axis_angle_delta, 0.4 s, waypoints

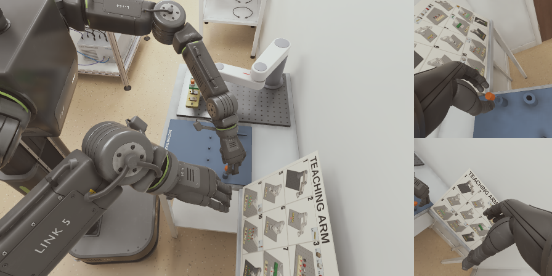R 442 -300 355, 1 0 -100, 100 0 1, 81, tips 13 -10 103, 18 89 104, 3 90 105, -11 90 102, -24 88 86. L 541 -97 85, 0 0 -100, -34 94 0, 24, tips 13 -21 105, 20 -58 106, 5 -58 105, -9 -34 55, -18 -33 49. Base. Camera 439 -487 807, 5 57 -82, 100 -5 2

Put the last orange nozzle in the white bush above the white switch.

right position: 0.1 0.0 0.0; rotation: 0.22 0.97 -0.06 0.4; thumb: 0.0 0.0 0.0
left position: 0.0 0.0 -1.0; rotation: 0.42 -0.29 0.86 0.9; gripper: 1.0; thumb: 0.0 -0.7 0.0; index: 0.0 0.9 0.0; middle: 0.0 0.7 0.0; ring: 0.0 0.0 -0.1; little: 0.1 0.0 -0.1
base: 0.0 0.0 0.0
